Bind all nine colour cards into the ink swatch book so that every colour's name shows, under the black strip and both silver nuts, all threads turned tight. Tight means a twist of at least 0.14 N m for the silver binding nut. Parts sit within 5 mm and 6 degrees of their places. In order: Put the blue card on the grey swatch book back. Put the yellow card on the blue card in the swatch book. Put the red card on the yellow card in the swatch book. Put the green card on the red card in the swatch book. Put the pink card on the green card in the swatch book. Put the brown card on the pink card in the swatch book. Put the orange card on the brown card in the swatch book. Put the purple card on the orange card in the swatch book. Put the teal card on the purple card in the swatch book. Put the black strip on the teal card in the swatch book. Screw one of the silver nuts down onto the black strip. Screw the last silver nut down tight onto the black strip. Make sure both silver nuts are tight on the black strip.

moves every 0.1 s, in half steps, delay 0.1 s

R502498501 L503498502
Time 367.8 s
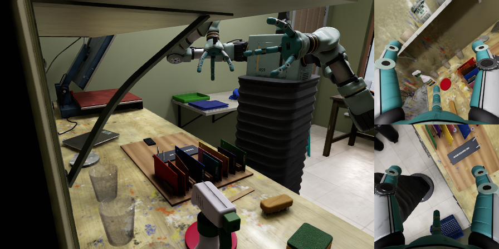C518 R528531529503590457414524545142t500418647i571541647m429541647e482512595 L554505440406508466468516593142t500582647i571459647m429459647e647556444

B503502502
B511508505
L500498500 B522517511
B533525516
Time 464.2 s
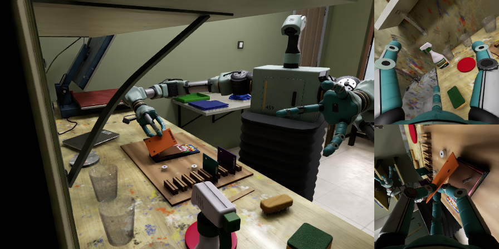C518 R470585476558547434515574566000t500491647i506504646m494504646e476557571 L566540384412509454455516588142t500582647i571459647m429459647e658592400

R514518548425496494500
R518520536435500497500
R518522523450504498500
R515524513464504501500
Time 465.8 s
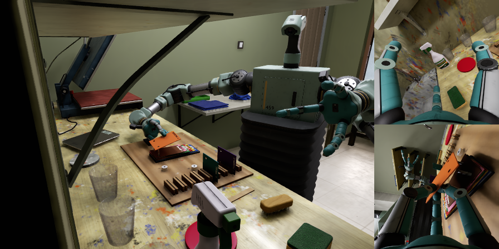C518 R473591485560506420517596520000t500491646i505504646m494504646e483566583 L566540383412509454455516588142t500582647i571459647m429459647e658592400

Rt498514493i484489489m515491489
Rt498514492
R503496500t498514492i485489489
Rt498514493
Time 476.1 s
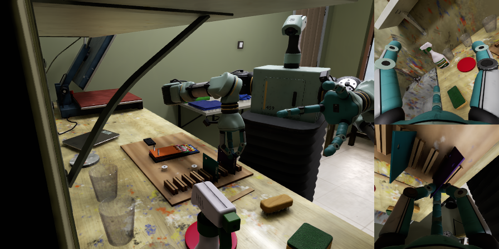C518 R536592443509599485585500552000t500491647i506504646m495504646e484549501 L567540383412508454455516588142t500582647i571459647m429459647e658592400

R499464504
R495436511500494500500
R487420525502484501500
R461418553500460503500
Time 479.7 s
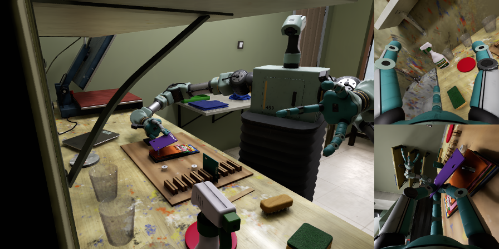C518 R475590485561506421517596521000t500491646i506505646m495504646e483564583 L566540383412509454455516588142t500582647i571459647m429459647e658592400

hold
R503496500
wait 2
R501502498493502500500
R502506497490504500500
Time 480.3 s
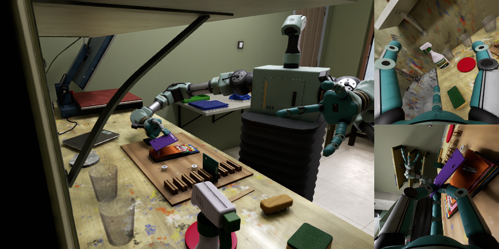C518 R475590485561506421517596521000t500491646i506505646m495504646e482564583 L566540383412509454455516588142t500582647i571459647m429459647e658592400

R502510497490504500500
R502506497493502500500
hold
hold
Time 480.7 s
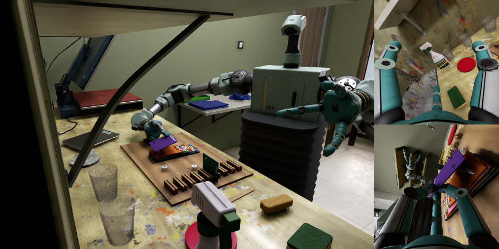C518 R475592484560502420518597516000t500491646i506505646m495504646e483566583 L566540383412509454455516588142t500582647i571459647m429459647e658592400

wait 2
R502500501
R502504501500500503500
R502512501
R502516501
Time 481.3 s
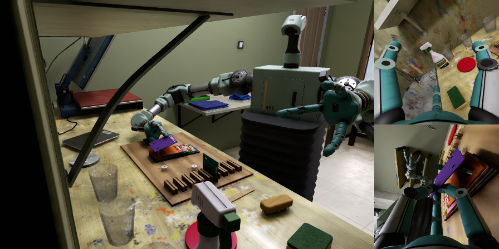C518 R475592484560502420517597515000t500491646i506505646m495504646e483567583 L566540383412509454455516588142t500582647i571459647m429459647e658592400

R504518501505500504500
R503516500508500503500
R503512500
hold
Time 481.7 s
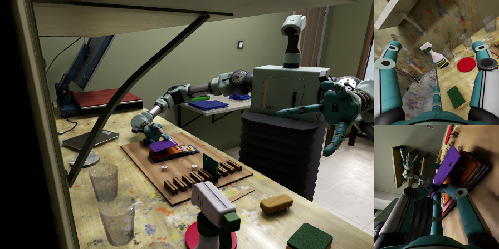C518 R475596484560505420516597518000t500491646i506504646m495505646e483568582 L566540383412509454455516588142t500582647i571459647m429459647e658592400

hold
Rt500513493m515488489
hold
R504498501
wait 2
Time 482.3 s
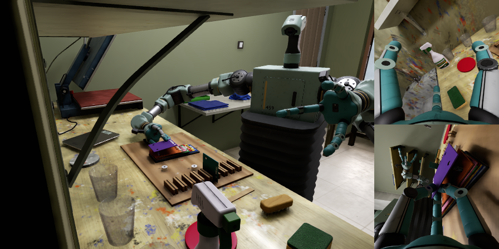C518 R475596484559506420516597518000t500491646i506504646m495505646e483568582 L566540383412509454455516588142t500582647i571459647m429459647e658592400

R505498504
R505496506
R507496508
R505496506
R505498504
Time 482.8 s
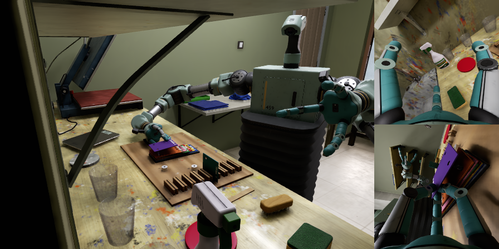C518 R475596485559506420516597518000t500491646i506504646m495505646e483567583 L566540383412509454455516588142t500582647i571459647m429459647e658592400

Rm515490489
hold
hold
R502498501
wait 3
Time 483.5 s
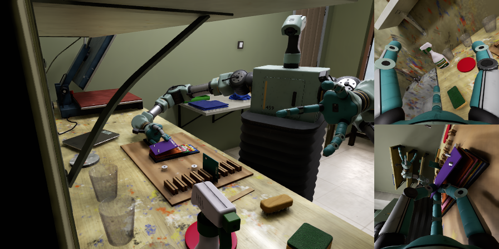C518 R475597485559506420516597519000t500491646i506504646m495505646e483567583 L566540383412509454455516588142t500582647i571459647m429459647e658592400

R504494501505500504500t500510495i489493493m511492492
R504494501511500505500t500503499i496498498m504497498
R507492500516500509500t500499500i501500500m499500500
R507490500522500511500t500498500i502501500m498501500
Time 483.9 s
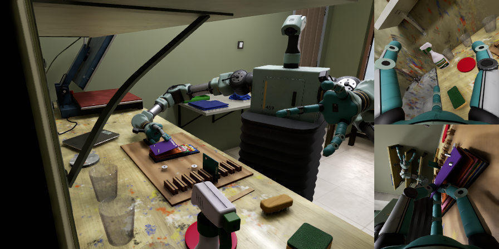C518 R475597485559509420514597522001t500490647i507505646m494505646e483567583 L566540383412509454455516588142t500582647i571459647m429459647e658592400

R508490499528500516500t500497499i503501499m497501499
R508492499537500520500t500496499i503502499m496502499
R508494499548500526500t500490499i508505500m489505500
R507496498557500530500t500492500i508504501
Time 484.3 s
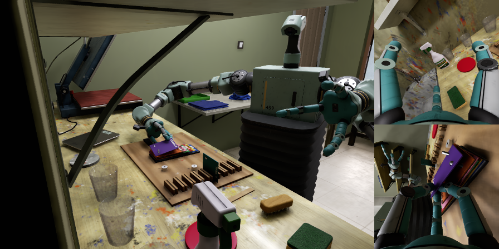C518 R476596485558527423506593537008t500486646i510506645m491507646e483562585 L566540383412509454455516588142t500582647i571459647m429459647e658592400

R504494501565500533500i507503501
R502494501570500537500m497501501
R497498508572500538500
R493502512569502538500
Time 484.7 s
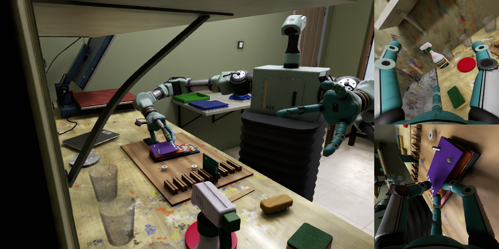C518 R477597486551561439491574566025t500479646i517510646m483511647e481556584 L566540383412509454455516588142t500582647i571459647m429459647e658592400

R490502517564502535500
R489498519556502531500i501502501
R490488517545502523500
R493478512530502517500
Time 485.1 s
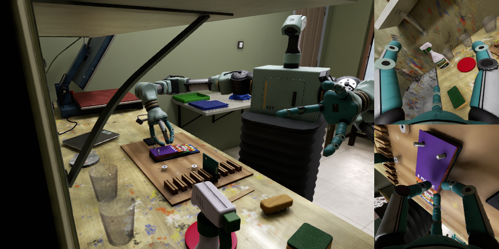C518 R475598489537586464480545587025t500479646i517510646m482511647e478553577 L566540383412509454455516588142t500582647i571459647m429459647e658592400

R497478508517500510500
hold
R503492502
hold
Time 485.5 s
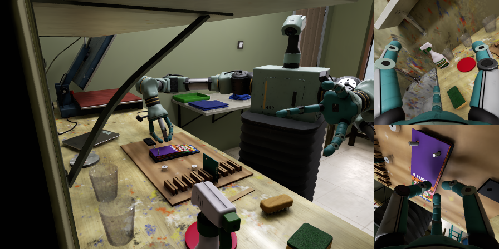C518 R473596490532591473478534591025t500479646i518510647m483511647e476551573 L566540383412509454455516588142t500582647i571459647m429459647e658592400

hold
hold
R512476491500506493500t500504500i496498500m504497500
R525456479501514486500
R549440454506528472500t500501500i499499499m501499499
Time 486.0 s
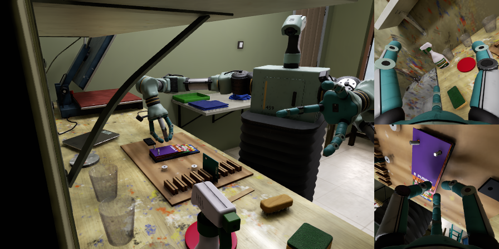C518 R474595490533591473479534592022t500481646i516510647m484510647e476551572 L566540383412509454455516588142t500582647i571459647m429459647e658592400

R571438431510542460500t500504498i494496497m506496497e485500442
R590444405517556453500t500501500i499499500m500499500
R601452390523564455500t500504499i495497498m506496498
R608462381530566460500t500507497i491495495m510494495
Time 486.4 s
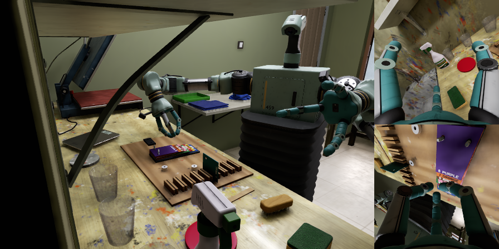C518 R485585478544584469508530595014t500484646i513507645m487507646e474551565 L566540383412509454455516588142t500582647i571459647m429459647e658592400

R610470377536566467500t500511494i486492491m515492491
R609478372541568478500t500497502i504503503m495503503
R607482368544570490500
R605490364548572506500m492505504
